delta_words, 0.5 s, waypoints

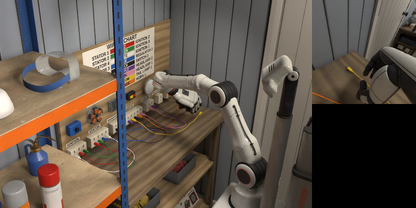R 200 941 1830, 12 90 41, 98 -5 -17, 5, tips 24 47 155, 25 86 157, 9 61 106, -14 57 94, -31 55 85. Base. Camera 1011, 0 45 89, 100 -1 0

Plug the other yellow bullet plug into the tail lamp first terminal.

R right 61 down 45 away 50 cw 12 tipleft 3 open 1t500500500i500500500m500500500r500500500l500500500 B500500500
